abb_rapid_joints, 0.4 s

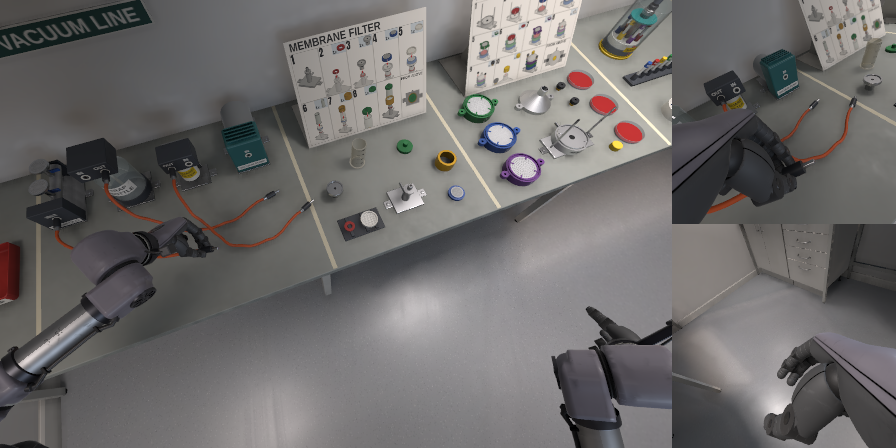R joints -16 37 129 2 -96 152, 396 -467 206, 70 3 -71, -39 -82 -41, 45, tips 15 17 124, 23 77 126, 5 77 125, -11 40 66, -27 38 59. L joints -30 53 127 31 -55 62, 367 374 138, -4 -37 -93, -92 -35 18, 8, tips 14 -34 124, 21 -58 126, 5 -58 125, -12 -42 56, -28 -39 51. Torso joints 538. Base. Camera 217 14 827, 38 9 -92, 24 -97 0
T_ROB_R: MoveAbsJ [-16.5,37.3,129.0,2.5,-95.8,152.2], vmax, fine, tool0;
T_ROB_R: g_MoveTo 45.4;
T_ROB_R: Set_thumb [15.2,16.8,124.2];
T_ROB_R: Set_index [23.2,77.4,125.6];
T_ROB_R: Set_middle [5.0,77.0,125.3];
T_ROB_R: Set_ring [-11.3,40.3,65.8];
T_ROB_R: Set_little [-27.1,37.8,59.1];
T_ROB_L: MoveAbsJ [-30.0,53.2,127.0,31.4,-55.1,62.5], vmax, fine, tool0;
T_ROB_L: g_MoveTo 8.3;
T_ROB_L: Set_thumb [13.6,-34.5,124.2];
T_ROB_L: Set_index [21.4,-57.9,126.4];
T_ROB_L: Set_middle [5.0,-57.7,124.9];
T_ROB_L: Set_ring [-11.7,-42.0,56.3];
T_ROB_L: Set_little [-27.5,-39.1,51.4];
Set_torso [538.0];
Set_base [0.0,0.0,0.0];

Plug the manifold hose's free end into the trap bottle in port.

T_ROB_R: g_MoveTo 45.3;
T_ROB_R: Set_thumb [15.1,16.3,124.4];
T_ROB_R: Set_index [23.7,77.5,125.4];
T_ROB_R: Set_middle [5.0,77.6,125.3];
T_ROB_R: Set_ring [-11.5,40.3,65.9];
T_ROB_R: Set_little [-27.4,37.7,59.2];
T_ROB_L: MoveAbsJ [-27.2,67.1,130.7,46.4,-62.8,81.8], vmax, fine, tool0;
T_ROB_L: g_MoveTo 0.0;
T_ROB_L: Set_thumb [18.8,-63.9,111.2];
T_ROB_L: Set_index [19.4,-39.6,119.0];
T_ROB_L: Set_middle [5.0,-43.7,117.9];
T_ROB_L: Set_ring [-11.5,-41.7,56.5];
T_ROB_L: Set_little [-27.2,-38.8,52.0];
Set_base [0.0,0.1,0.0];
